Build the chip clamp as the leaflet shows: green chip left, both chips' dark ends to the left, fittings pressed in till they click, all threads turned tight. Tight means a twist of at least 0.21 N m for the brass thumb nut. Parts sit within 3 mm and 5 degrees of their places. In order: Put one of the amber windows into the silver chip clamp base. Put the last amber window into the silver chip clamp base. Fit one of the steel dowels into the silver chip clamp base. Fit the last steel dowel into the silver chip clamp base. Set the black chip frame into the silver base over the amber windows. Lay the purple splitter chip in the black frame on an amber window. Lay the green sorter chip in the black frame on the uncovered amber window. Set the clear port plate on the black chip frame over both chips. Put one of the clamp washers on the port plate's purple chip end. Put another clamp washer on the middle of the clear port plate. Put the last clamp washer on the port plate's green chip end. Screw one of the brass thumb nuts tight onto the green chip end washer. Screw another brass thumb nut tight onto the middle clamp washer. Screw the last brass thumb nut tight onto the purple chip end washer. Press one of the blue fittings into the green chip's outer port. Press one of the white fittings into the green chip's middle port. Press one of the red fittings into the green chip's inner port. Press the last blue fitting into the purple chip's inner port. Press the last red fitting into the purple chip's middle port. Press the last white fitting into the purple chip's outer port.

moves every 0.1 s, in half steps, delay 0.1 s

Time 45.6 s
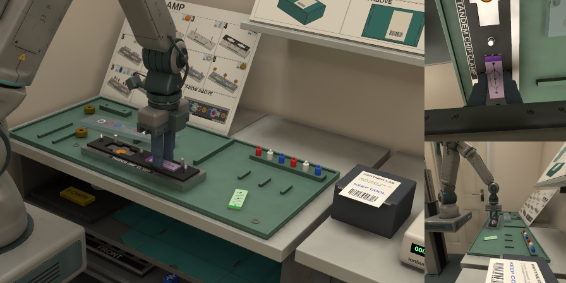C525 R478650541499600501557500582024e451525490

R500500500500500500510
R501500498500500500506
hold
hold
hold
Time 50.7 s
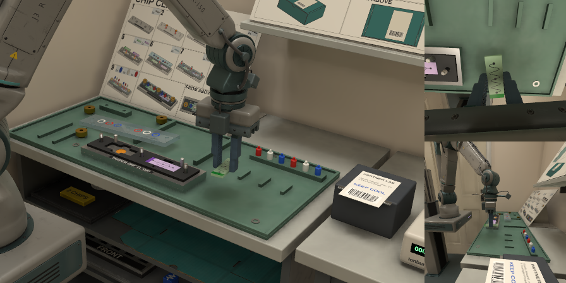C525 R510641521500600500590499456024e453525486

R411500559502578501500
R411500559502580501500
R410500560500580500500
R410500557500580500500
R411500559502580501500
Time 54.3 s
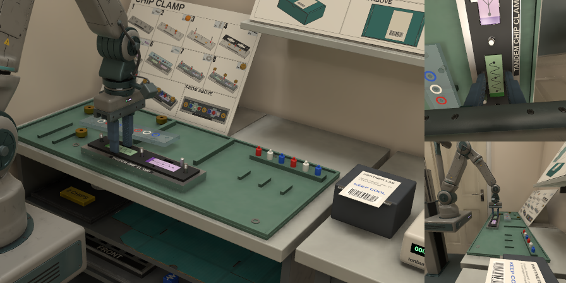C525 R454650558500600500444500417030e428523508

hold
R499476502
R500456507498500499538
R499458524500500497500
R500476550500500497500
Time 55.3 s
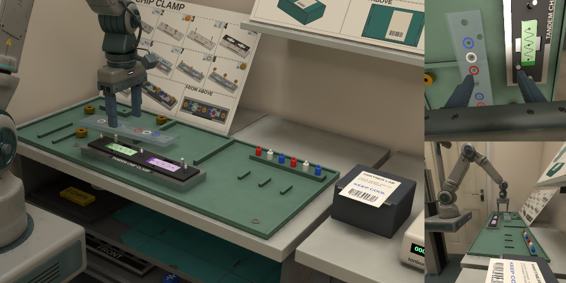C525 R454642576503600498444500417068e425527518

R501528538500500497500
R501524516
R499512504
R500502500
hold
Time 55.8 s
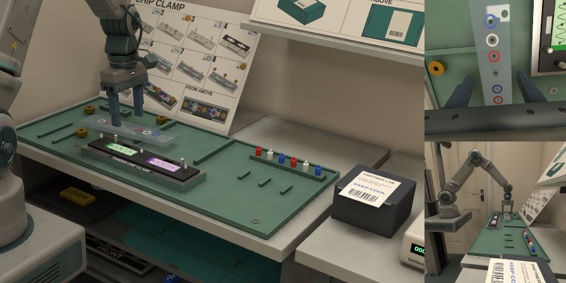C525 R454647589506600496444500417068e426533527

hold
hold
R500512500
R500526500499500502500
R500532497
R500526497
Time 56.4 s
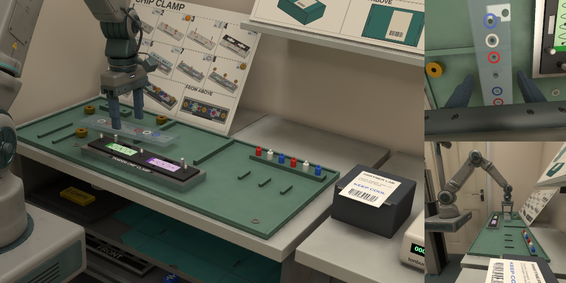C525 R454649589506600496444500417068e426534528

R500514500
hold
R500500500
R498500499500500500479
hold
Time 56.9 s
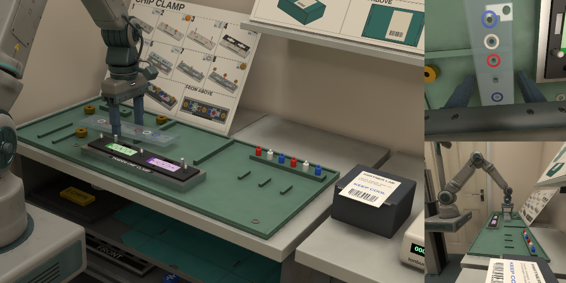C525 R454653589505600496444499417068e427536530

R500500500
hold
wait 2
R500472500
R501448498500496500500
R503438492500482500500
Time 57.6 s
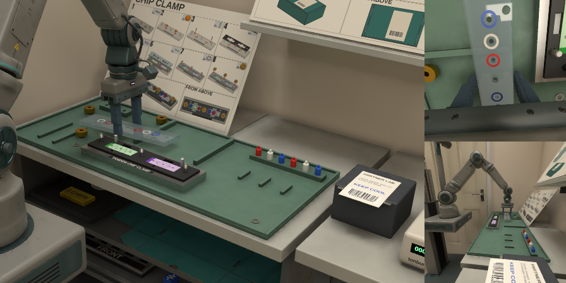C525 R454651589505600495444499417056e426535529

R506450485500464500500
R508468479499450502500
R508484473499442502500
R510494473500438500500
R509496472502436501500e524486468
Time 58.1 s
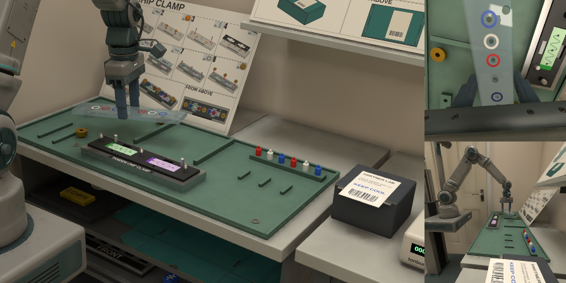C525 R455641585506600498476499403056e428529520

R508498473500436503500
R510500473499438502500
R508500473499438502500
R506498472499438502500
R509498472499436502500
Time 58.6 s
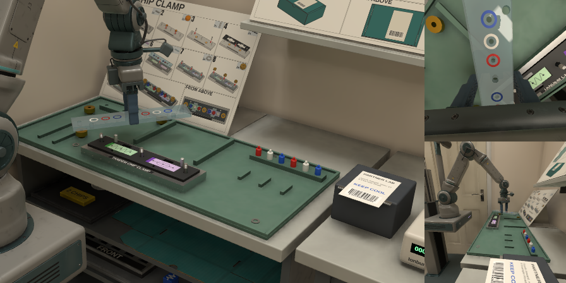C525 R457640577505600501534499406056e433526512

R509500472499436502500
R509500472499438502500
R509498472499438502500
R508498473497436500500
R508500473498436499500
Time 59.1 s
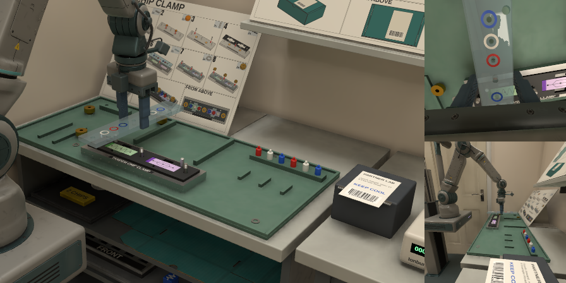C525 R460640570502600503580500440056e437524505

R509500472500436500500
R509500472499438502500
R509498472497438500500
R509498472497436500500
R509498472498436499500
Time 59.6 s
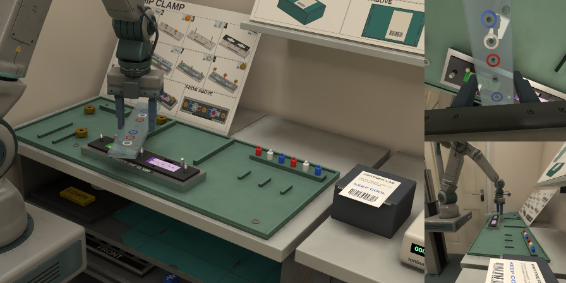C525 R462640562500600502600500495056e440523499

R509500472498438499500
R509500472498438499500
R509498472497436500500
R509500472497436500500e516500475
R508502473498438499500
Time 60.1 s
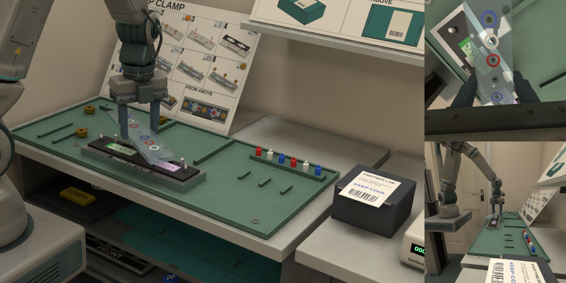C525 R465640555500600501586500551056e443522493

R508508476500448500500
R504512481500460500500
R503512490500476500500
R501508496
hold
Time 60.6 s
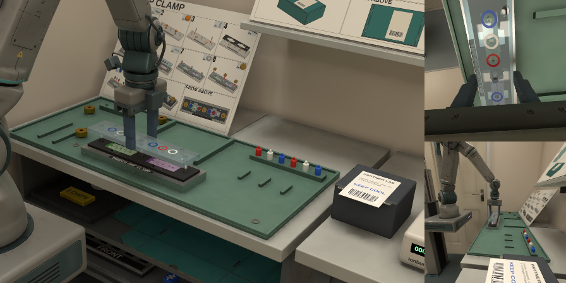C525 R466643549500600500557500582056e446522489

R500500500
hold
hold
R500500500
R500504500
R500512500
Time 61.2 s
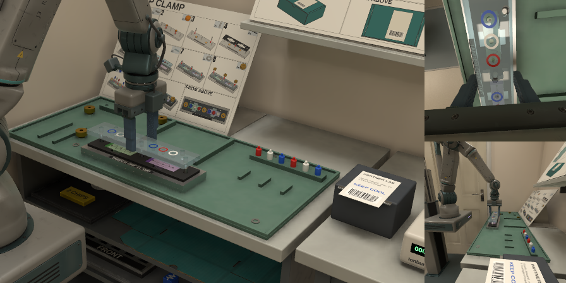C525 R466643549500600500557500582056e447523490

R500518500
R500514500
hold
hold
hold
R500510500
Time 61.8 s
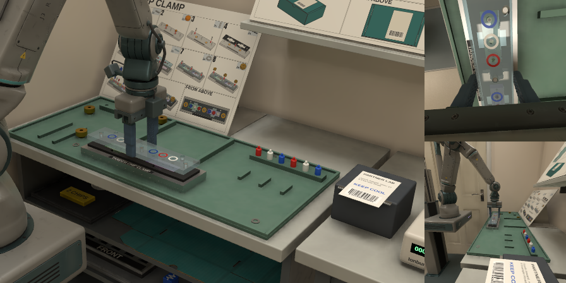C525 R466646549500600500557500582056e448524491

R500520500
R500516500
R500510500498498499500
hold
hold
R500488500
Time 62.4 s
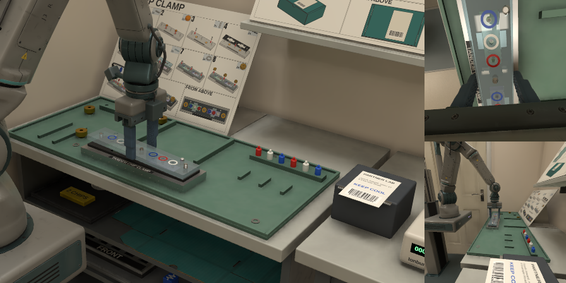C525 R466648549500600501557500582056e450525492

R500470500
R500468500
R500482500
R502494501
hold
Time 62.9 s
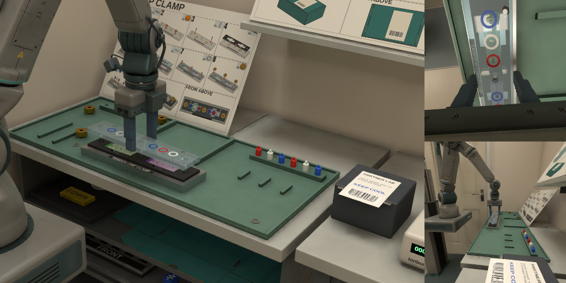C525 R466643550500600500556500583056e447523490

hold
hold
R500502500498502496500
R500504497496502495500
R498502499496500495500
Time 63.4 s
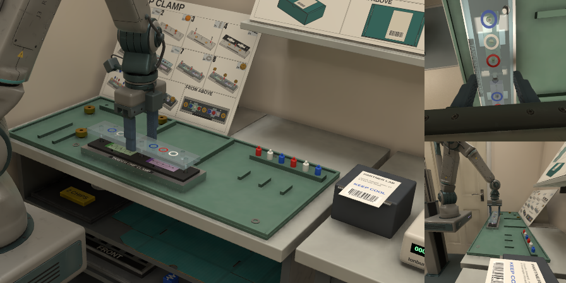C525 R466643549502600499557500582056e446523490

R500502500
R500508500
R500516500
R498514499
hold
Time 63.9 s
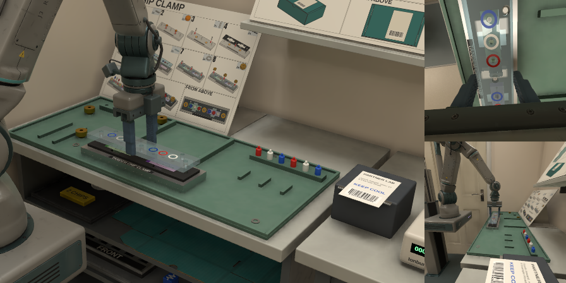C525 R466645549503600498557500582056e447523492

hold
hold
R500510500
R500520500
R500516500
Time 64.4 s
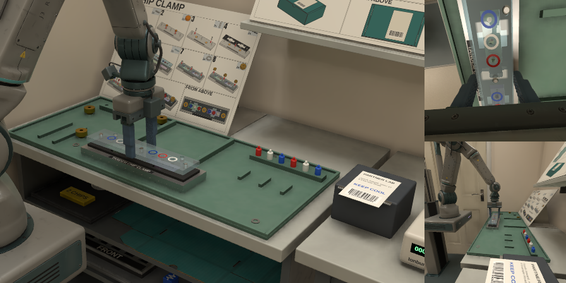C525 R466648549504600498557500582056e447524493

R500510500
hold
hold
R500488500
R500470500
R501468498
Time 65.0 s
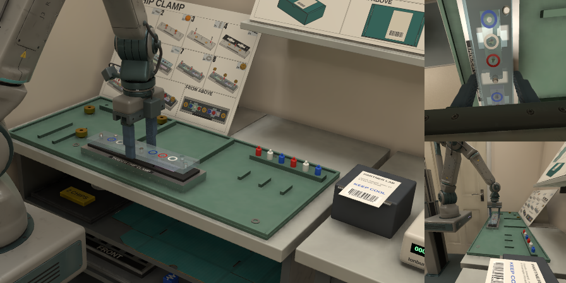C525 R466646549503600498557500582056e447524493

R500482500
R502494501
hold
hold
hold
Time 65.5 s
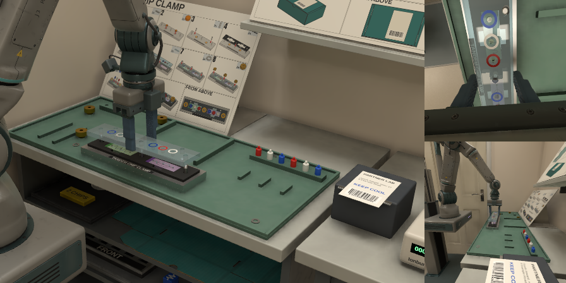C525 R466643549503600498557500582056e445522491

R500502500502500504500
R500504500504500505500
hold
R500502500502500501500
R500510500
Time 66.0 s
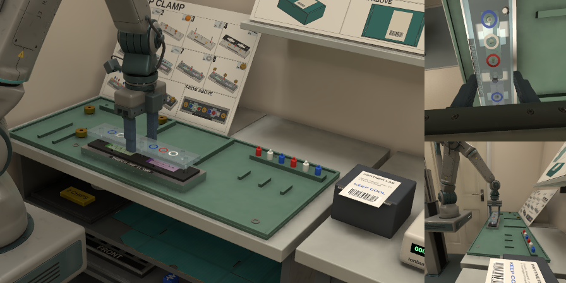C525 R466644549501600499557500582056e446523490

R500518500
hold
R498504499
hold
hold
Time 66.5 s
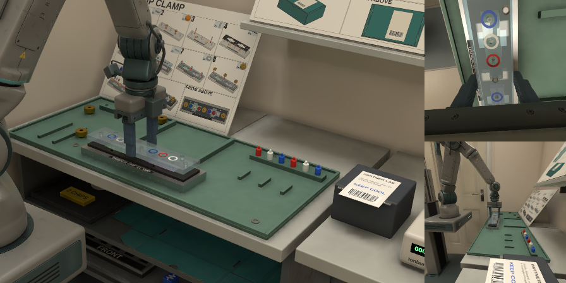C525 R466646549500600500557500582056e448524492

R500510500
R500520500
R500518500
hold
hold
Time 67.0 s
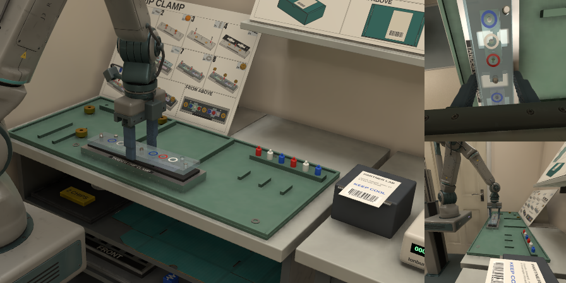C525 R466648549501600499557500582056e449524493

R500488500
R500470500
R500468500
R500482500
hold
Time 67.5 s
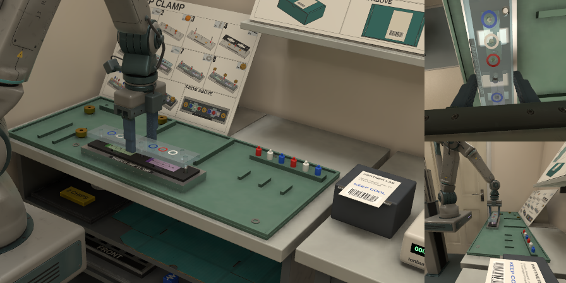C525 R466644549501600500557500582056e446523490

hold
hold
R500500500502500504500
R500502500504500505500
hold
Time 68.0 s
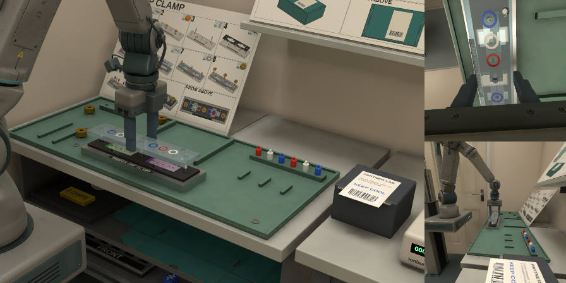C525 R466643549499600501557500582056e447523490

R500502500
R499510502
R500518500
R500514500
hold
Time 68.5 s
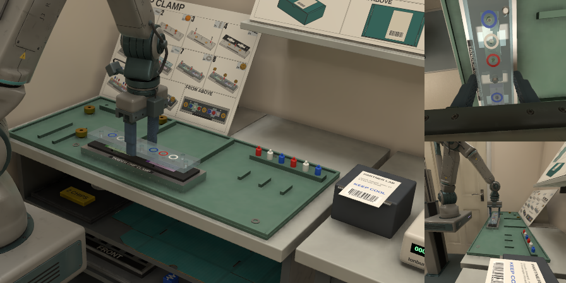C525 R467646549498600501557500582056e449524490

hold
hold
R500510500
R498520499
R498518499
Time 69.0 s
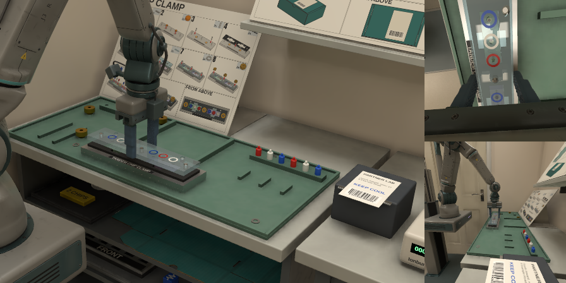C525 R466648550498600502557500582056e449524491

hold
hold
R501488498
R501470498
R500468500
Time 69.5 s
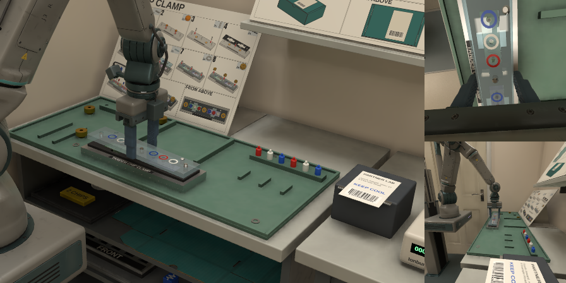C525 R467648549498600501557500582056e450524491

R500482500
R502494501
hold
hold
hold
R498502499497500498500
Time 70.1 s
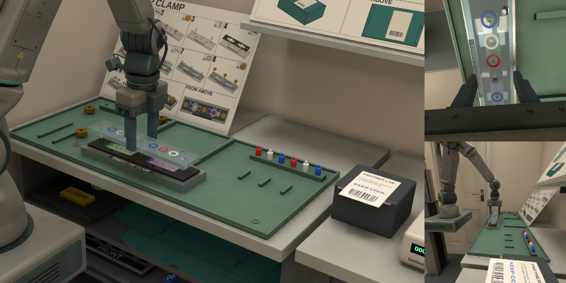C525 R466643550498600501557500582056e447523489

R498504499496500495500
hold
R500500500
R501508498
R498518499
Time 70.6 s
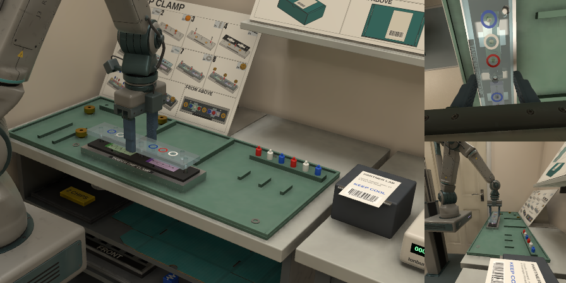C525 R466644549500600500557500582056e446523490

R498514499
hold
hold
R500510500
R500520500
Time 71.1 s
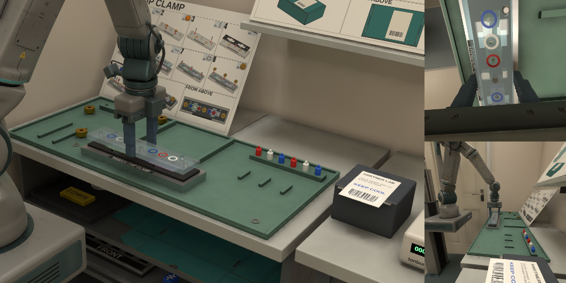C525 R466646549500600500557500582056e448524492

R500518500
hold
hold
R500488500500500500500
R500470500
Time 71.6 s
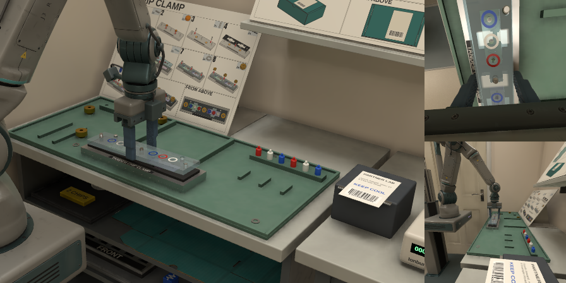C525 R466648549501600499557500582056e449524493

R500468500
R500482500
hold
R500496500
hold
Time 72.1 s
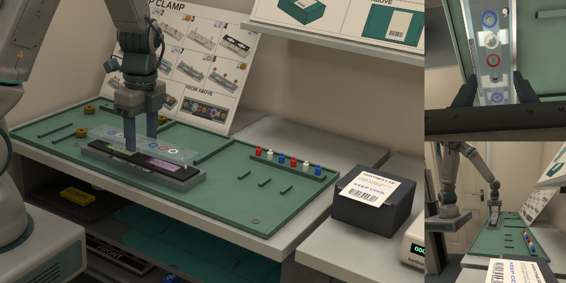C525 R466643549501600499557500582056e446523490

R500498500
hold
R500502500502500504500
R500502500505500506500
R500502500504500505500
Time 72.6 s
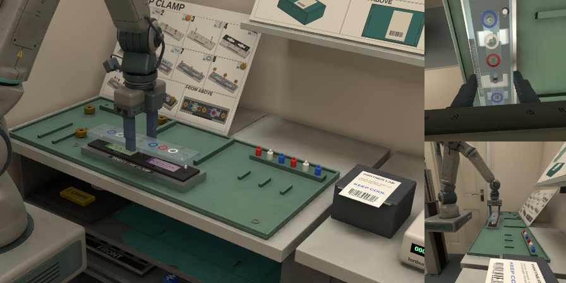C525 R466643549500600500557500582056e446523490

R500500500
hold
hold
R500502500
R500506500
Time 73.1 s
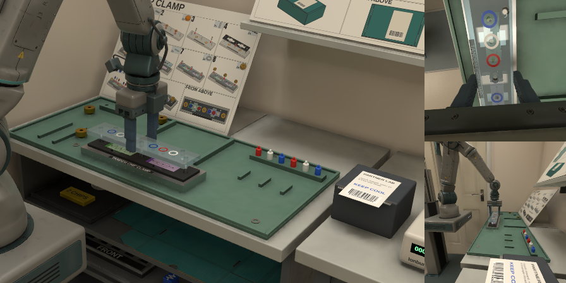C525 R466644549498600501557500582056e447523489

R500508500
R498506499
R498506499
R500506500
hold
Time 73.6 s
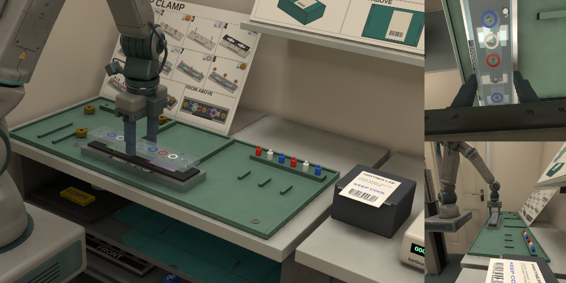C525 R466646549498600501557500582056e448524490

R500500500
hold
hold
R500506500
R500512500
R500516500
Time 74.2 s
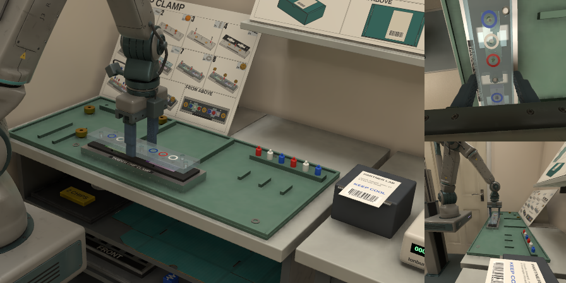C525 R466646549498600501557500582056e449524491

R500514500
R498510499
hold
hold
hold
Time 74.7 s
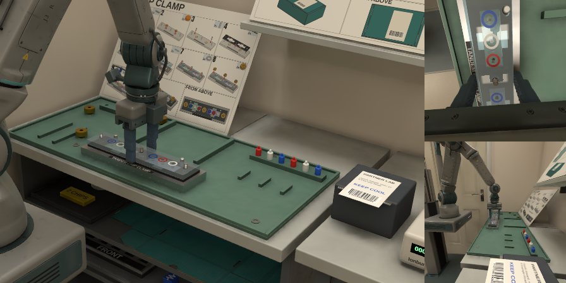C525 R466650549498600502557500582056e451525492

R500502500500500500510
hold
hold
hold
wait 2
R501476498e495494484
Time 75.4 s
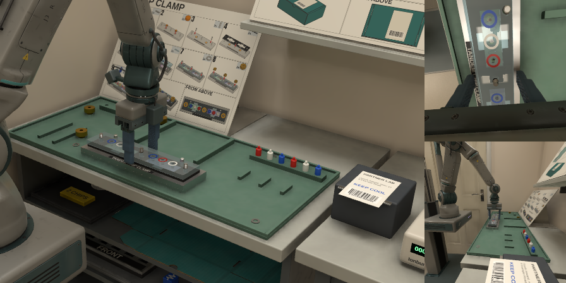C525 R466650549498600502557500582066e451525492

R505456496500502500462
R516456485500508500500
R529470474500514500500
R551484455500524500500
R567494440498532499500
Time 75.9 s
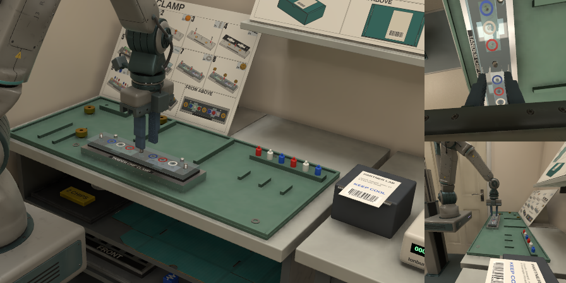C525 R471641546498600502563500578028e447522486

R576500432498536499500
R580500430498538499500
R581500428500538500500
R580500430500538500500
R580500430498538499500
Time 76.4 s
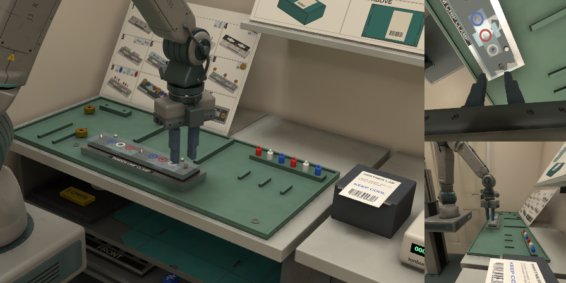C525 R491641527499600502585500553028e449522479

R580500430498538499500
R580500430498538499500
R580500430498538499500
R577502430498538499500
R573504435498536499500
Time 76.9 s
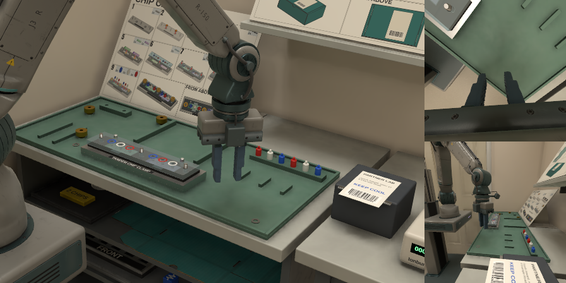C525 R513641509500600501598500520028e455524474

R557516447498528499500
R539530464498518499500
R520544483500510500500
R508548493500504500500
R501534498
